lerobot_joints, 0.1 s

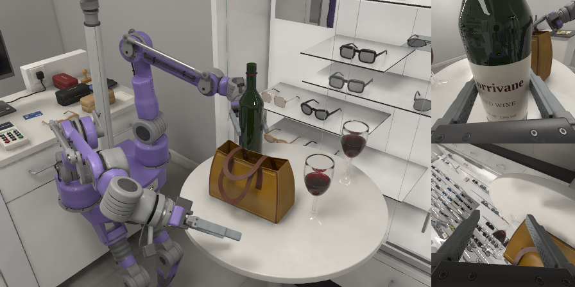R joints 19 39 70 64 64 -128, 724 -223 1186, 62 62 -48, -74 27 -61, 80. L joints 17 -8 100 89 56 86, 515 134 1212, 77 -62 -12, -63 -78 -1, 71. Torso joints 292. Camera 1143 -686 1803, -59 62 -53, 74 67 -3
{"right_j1.pos": 18.5, "right_j2.pos": 38.7, "right_j3.pos": 70.4, "right_j4.pos": 63.9, "right_j5.pos": 63.7, "right_j6.pos": -127.7, "right_grip.pos": 100, "left_j1.pos": 17.0, "left_j2.pos": -8.4, "left_j3.pos": 100.4, "left_j4.pos": 88.9, "left_j5.pos": 55.6, "left_j6.pos": 85.5, "left_grip.pos": 89, "t1.pos": 291.6}

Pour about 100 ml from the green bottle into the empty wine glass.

{"right_j1.pos": 18.5, "right_j2.pos": 38.5, "right_j3.pos": 70.6, "right_j4.pos": 64.0, "right_j5.pos": 63.7, "right_j6.pos": -127.7, "right_grip.pos": 100, "left_j1.pos": 17.0, "left_j2.pos": -8.0, "left_j3.pos": 102.2, "left_j4.pos": 88.6, "left_j5.pos": 55.6, "left_j6.pos": 85.5, "left_grip.pos": 77, "t1.pos": 291.8}
